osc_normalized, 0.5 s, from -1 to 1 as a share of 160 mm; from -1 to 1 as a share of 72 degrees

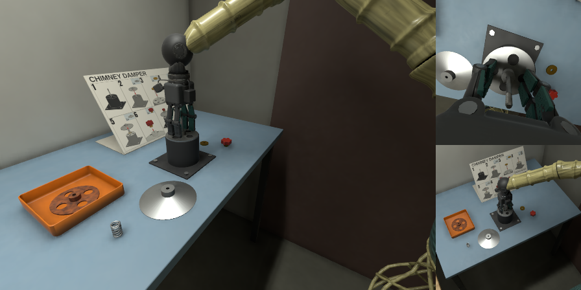R 791 -294 125, 0 0 -100, -36 -93 0, 56. Camera 570 289 375, 15 -88 -45, -98 -18 3

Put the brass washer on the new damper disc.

[0.000, -0.003, 0.464, 0.000, 0.000, 0.000, -0.01]
